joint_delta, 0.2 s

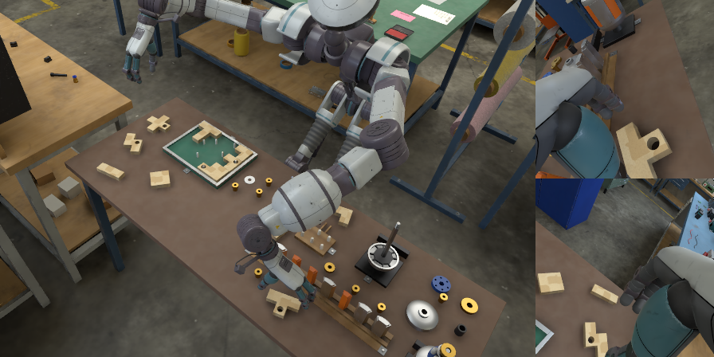R joints 109 80 -51 111 -96 80 -159, 668 -457 318, 0 0 -100, 99 16 0, 60, tips 21 18 153, 30 98 155, 6 98 155. L joints 135 29 -128 61 90 -95 136, 895 395 59, 0 0 -100, 33 -95 0, 119, tips 21 14 152, 30 -129 153, 5 -130 155. Torso joints 351. Base. Camera 1453 704 1243, -55 -40 -73, -64 77 6

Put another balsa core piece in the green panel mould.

R500499500500500500500501t500500500i500499500m500500500 L493500501499497505502491t500491502i500508502m500504500 B500500500
